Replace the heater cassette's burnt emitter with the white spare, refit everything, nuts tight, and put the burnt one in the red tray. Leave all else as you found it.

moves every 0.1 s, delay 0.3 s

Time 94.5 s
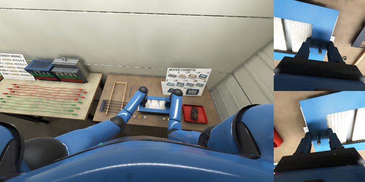C558 R577711341498600500400498509049e556652264 L512711347500600499400500509049e469641280

hold
R499500500 L499500500
hold
hold
hold
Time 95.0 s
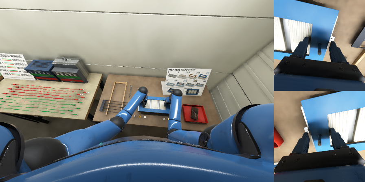C558 R577712341500600500400500509062e556652264 L511712347500600500400500509062e469641281

hold
hold
L501500500
hold
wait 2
R500489500 L500488500
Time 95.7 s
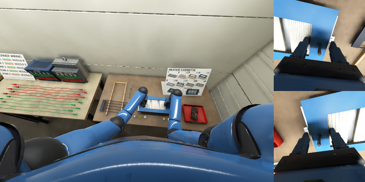C558 R577712341500600500400500509062e556652264 L511712347500600500400500509062e469641281

R500477500 L500476500
R499470499 L500470500
R499470497500500500474 L500470497500500500474
R495477488 L503477487
R489488476 L506488474
R485497465 L509497463
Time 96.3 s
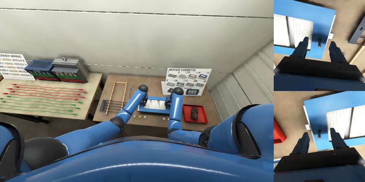C558 R577703341500600500400500509062e556652264 L511703347500600500400500509062e468642280

R482503459 L510503457
R481508458 L510508455
R482513460 L509513457
R485522467 L508522465
R489530476 L507529474
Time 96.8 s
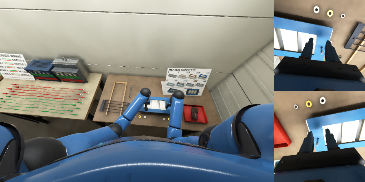C558 R571698327500600500400500509036e552653250 L515698332500600501400500509036e466646269

R494529486 L504528486
R498522494 L501522495
R499512499 L500512499
L500503499
R500499500
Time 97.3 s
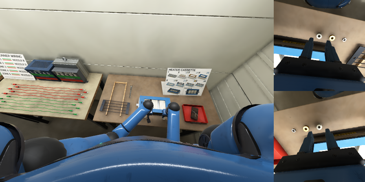C558 R564710312500600500400500509036e549651233 L519710316500600501400500509036e462650260

hold
R500501499 L500501500
R500509500 L500510500
R500518500 L500518499
R501520499 L500520499
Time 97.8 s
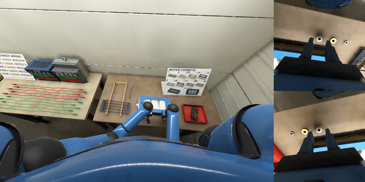C558 R564713311500600500400500509036e549651233 L519713315500600500400500509036e462650260

R501517499 L501517499
R500509500 L500509499
L500502500
hold
R500500500500500500473 L500500500500500500473
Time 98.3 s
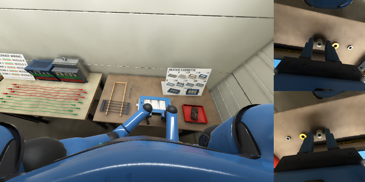C558 R564721311500600500400500509036e549651233 L519721315500600500400500509036e462649260

hold
R500500500
hold
hold
hold
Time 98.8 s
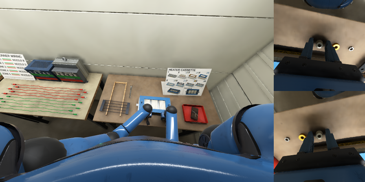C558 R564722311500600500400500509030e549651233 L519722315500600500400500509035e462649260

hold
hold
R500489500 L500489500
R500476500 L500476500
R501465503 L499465503
R503460507 L498460508
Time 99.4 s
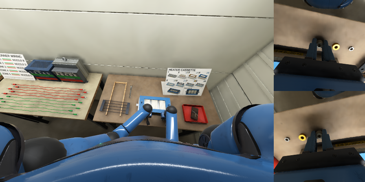C558 R564721311500600500400500509019e549651233 L519721315500600500400500509019e462649260

R507461517 L495461518499500500500
R512468527 L493468529
R516478537 L492478539
R518487542 L490487544
R518491542 L489491545
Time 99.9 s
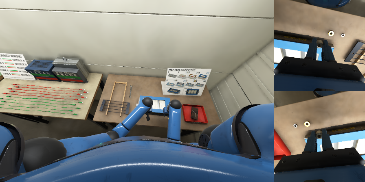C558 R566702317500600501400500509019e549652237 L518702321501600500400501509019e463649262

R517493539 L490493542
R513496530 L492496532
R509499519 L495499520
R505503509 L497503510
R501506502 L499506503
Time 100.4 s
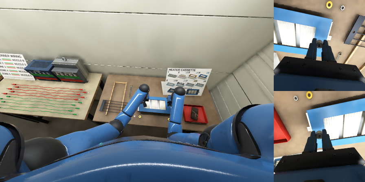C558 R575696337500600500400500509019e554652259 L512696343500600499400500509019e467643276

R500507499 L500507499
R500506499 L500507499
R500504500
hold
hold
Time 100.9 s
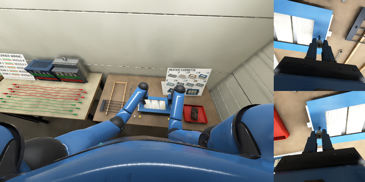C558 R577698341500600500400500509019e556652265 L511698347500600500400500509019e468641280

hold
R500507500 L500508500
R500516500 L500516500
R499519499 L500519501
R500518500 L500518501
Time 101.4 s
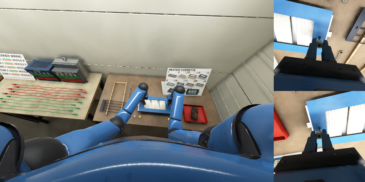C558 R577700341500600500400500509019e556652265 L511699347500600499400500509019e468641280

R500513500 L500513501
R500507500500500500515 L500507501501500500515
hold
hold
hold
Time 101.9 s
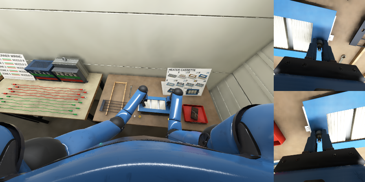C558 R577708341500600500400500509019e556652264 L511708347500600499400500509019e468641281

hold
hold
hold
hold
R500491500 L500492499
R500483500 L500483500
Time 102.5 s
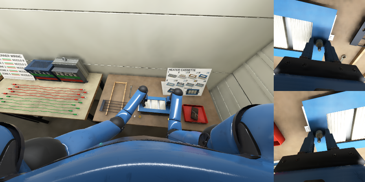C558 R577709341500600500400500509034e556652264 L511708347500600500400500509034e468641280

R500477500 L500477500
R497476500500499500540 L497476499500501500540
R484480499500494500540 L487480499500506500540
R469486498500489500540 L475486499500512500540
R456493498500485500540 L463493499500516500540
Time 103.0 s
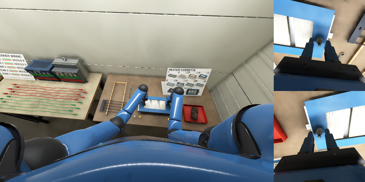C558 R577702341500600500400500509034e556652264 L511702347500600500400500509034e468642280

R449497499500482500530 L455498498499519500538
R447500499499480500500 L453500498499520500500
R447501498499479501500 L454501499500521501500
R448500498500479501500 L455501498500523501500
R448500498500478501500 L455500498500524501500
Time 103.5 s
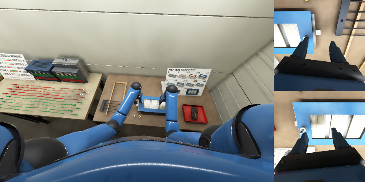C558 R559696341501600501401501487075e553652262 L496696347501600500405501532068e460645276

R447500498500477501500 L455500498500524500500
R447500498500476501500 L454500498500525500500
R447500499500476501500 L453500499500525501500
R446500499500476500500 L453500499500525501500
R446500499500476500500 L454500498500524500500
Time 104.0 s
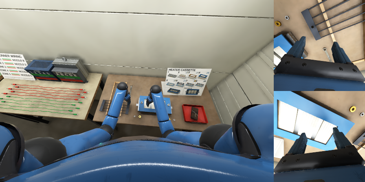C558 R530696340500600500415500448077e549652264 L471696346501600500428501569077e451649269

R447500499500477501500 L455500498501524500500
R448500499500478501500 L455500498501523501500
R448500498500479501500 L455501498500522501500
R447502498500480501500 L455505499500521501500
R449507499500482501500 L458512499500519501500
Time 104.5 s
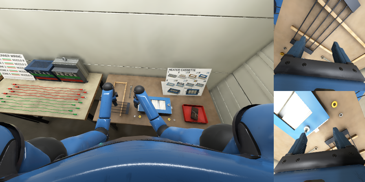C558 R501696339501600500446501416077e540650271 L445696345501600500467500594077e445650266

R457519499500484500500 L466523499500517501500
R468531499500486500500 L477531499500515500500
R482532500500492501500 L488529499500509500500
R494526500 L497521500
R500514500500500501500 L500511500
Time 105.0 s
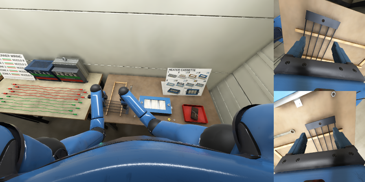C558 R474700338501600500480500402077e527645279 L422702344500600500505500600077e440650267

hold
R501500500
hold
hold
hold
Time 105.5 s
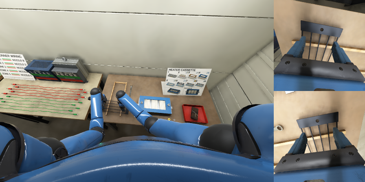C558 R469711338500600500487500401077e523643281 L419712344501600500513500599077e438649267

R500500500
R500500500
hold
R500500500
hold
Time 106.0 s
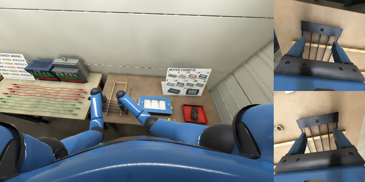C558 R469712338500600500487500401077e523643281 L419712344500600500512500599077e439649267

hold
R499508500 L500508501
R499516500 L500516501
R500518500 L500518501
R500516501 L500517501
R500511500 L500512500
R500506500 L500506499
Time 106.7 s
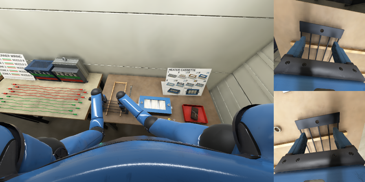C558 R468715338500600500487500401077e523642282 L419715344500600500512500599077e438649268

hold
hold
R500499499500500500473 L500499500500500500473
hold
R500500500 L500500500
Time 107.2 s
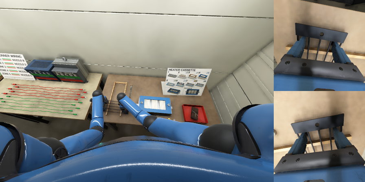C558 R468721338500600500487500401077e522641282 L419721345500600500512500599077e438649268

hold
hold
hold
hold
hold
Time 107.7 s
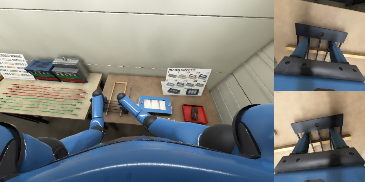C558 R468721338500600500487500401062e522641283 L419721345500600500512500599062e438649268

R500487500 L500486500
R501472500 L501471500
R505459500 L505458500
R512454500 L512453499
R526460500500500500500 L526459500
R541472501 L541472501500500500500
R550485502 L550485501
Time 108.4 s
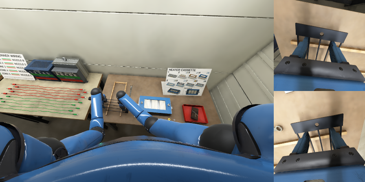C558 R469710338500600500488500401062e524643280 L420710344500600500512500599062e439649266

R553494503500499499500 L553495501
R554499502 L554499501
R554500502 L554499501500500499500
R554499502 L554499501
R554499502 L554499500
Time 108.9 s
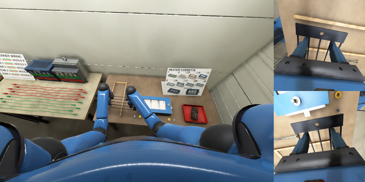C558 R491697339499600500488500401062e536648273 L441697345499600500511500599062e444650266

R554500502499499499500 L554499500501500499500
R554500502 L554499501501500499500
R554500502 L554499502
R554499502 L554498502
R554499502 L554498501501500499500
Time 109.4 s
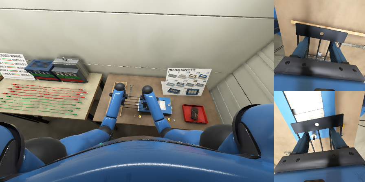C558 R521697340499600501490500401062e547651265 L471697345499600499510501600062e452649269

R554500502499500499500 L554498501
R553500502500500499500 L553498501
R551500502 L551499501501500498500
R540502501499500498500 L540501500
R527504501 L527503500
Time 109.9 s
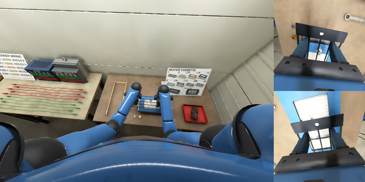C558 R550697341499600500491500400062e552652262 L500697346499600499509501600062e463644277

R514506501 L514504500
R504506500 L504505500
R499507500 L499505500
R499507500 L499505500
R500504500
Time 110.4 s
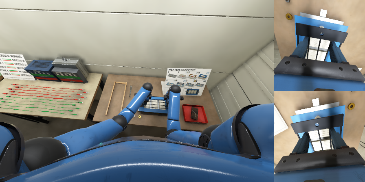C558 R568699342499600500491500400062e554652264 L519699346499600499508501600062e472639282

hold
hold
hold
R499508500 L499507500
R499516500 L499514500
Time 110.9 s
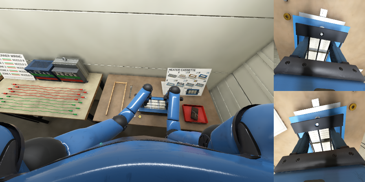C558 R569702342500600500491500400062e555652264 L519702347499600499509501600062e473639282

R499514500 L500512500
R500507501500500500515 L500505500501501499515
hold
L500499500
hold
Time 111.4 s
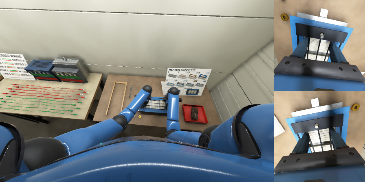C558 R569706342500600500491500400062e554652263 L519707346499600499509501600062e473639282

L499501500500500500500
R500500500
hold
hold
hold
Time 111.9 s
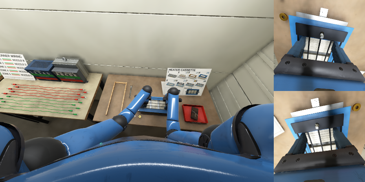C558 R569707342500600500491500400077e554652264 L519707347500600500509500600077e473639282

hold
R500493500 L500493500
R500486500 L500485500
R500481500 L499481500
R500479498500503500460 L499480498500498500460
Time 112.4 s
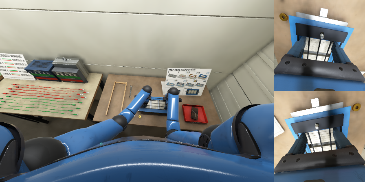C558 R569706342500600500491500400077e554652264 L519706347500600500509500600077e473639282

R502483490500514500500 L496483491500486500500
R505489480500527500500 L492489481500472500500
R507496470499537500500 L488497472500463500500
R508502464499543500500 L486502466499457500500
R508505461500546500500 L485505463499454500500
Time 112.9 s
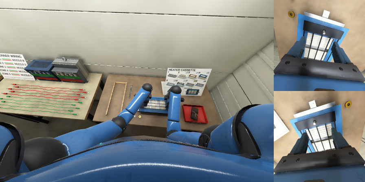C558 R569697339500600501476501403061e554652262 L518697344500600500494500600077e471640280

R508507462500548500500 L485507464500453500500
R508512465500547500500 L486513467500453500500
R508518469499545500500 L487519471499455500500
R506524477499540500500 L490524478499460500500
R503527485500533499500 L494527486500467500500
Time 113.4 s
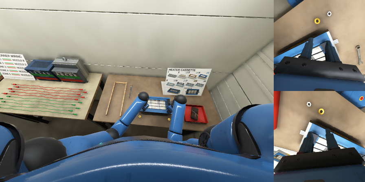C558 R574700318500600501408500461037e550652243 L509700324500600501416500555037e460650262

R502524492500519499500 L497524493500480500500
R501518496500506500500 L499517497
R500509499 L500509499
hold
hold
